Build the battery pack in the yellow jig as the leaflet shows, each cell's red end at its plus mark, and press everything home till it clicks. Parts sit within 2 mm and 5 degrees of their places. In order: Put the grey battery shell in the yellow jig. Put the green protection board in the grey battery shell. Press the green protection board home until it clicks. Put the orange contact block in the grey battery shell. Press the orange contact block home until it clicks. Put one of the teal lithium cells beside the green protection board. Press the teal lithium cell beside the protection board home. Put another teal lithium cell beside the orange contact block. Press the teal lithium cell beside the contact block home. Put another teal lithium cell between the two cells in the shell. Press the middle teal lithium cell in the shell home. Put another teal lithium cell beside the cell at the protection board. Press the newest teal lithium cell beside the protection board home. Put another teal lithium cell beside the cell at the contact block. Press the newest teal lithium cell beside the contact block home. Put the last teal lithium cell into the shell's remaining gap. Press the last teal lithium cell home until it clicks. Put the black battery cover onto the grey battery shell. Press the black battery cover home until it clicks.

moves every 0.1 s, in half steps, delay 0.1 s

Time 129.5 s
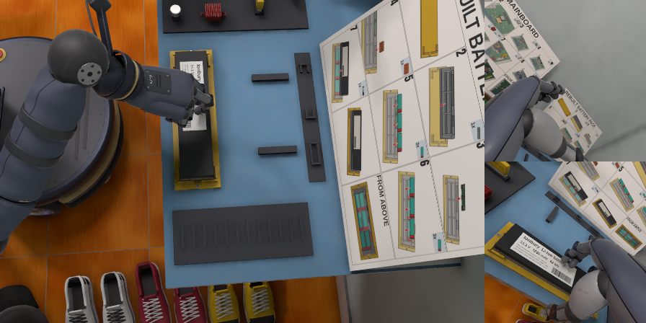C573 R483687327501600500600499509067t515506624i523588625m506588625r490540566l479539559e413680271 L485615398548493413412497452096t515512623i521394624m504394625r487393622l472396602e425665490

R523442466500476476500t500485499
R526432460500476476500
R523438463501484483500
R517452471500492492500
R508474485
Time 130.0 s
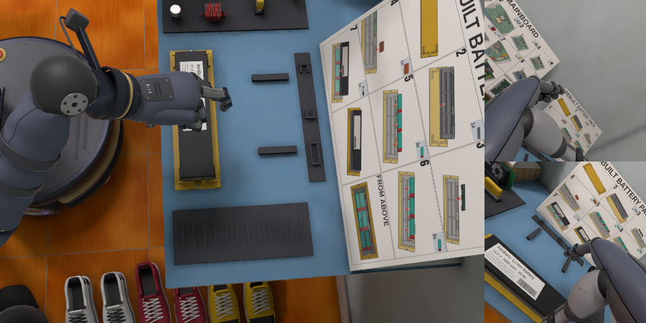C573 R490671317520598502594480527096t515489623i523602625m506604625r490540566l479539559e410673263 L485615398548493413412497452096t515512623i521394624m504394625r487393622l472396602e425665490

hold
R500500500
hold
hold
hold
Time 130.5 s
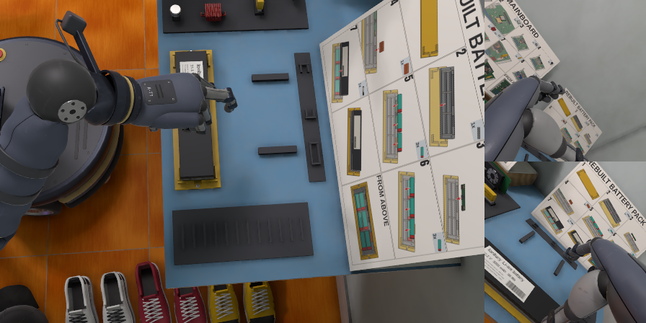C573 R491669316521598502594480528096t515489623i523602625m506604625r490540566l479539559e411672262 L485615398548494413412497452096t515512623i521394624m504394625r487393622l472396602e425665490

hold
hold
hold
hold
hold
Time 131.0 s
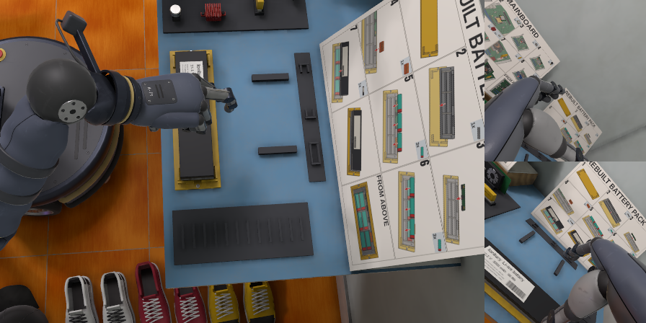C573 R491669316521598502594480528096t515489623i523602625m506604625r490540566l479539559e411672262 L485615398548494413412497452096t515512623i521394624m504394625r487393622l472396602e425665490

done
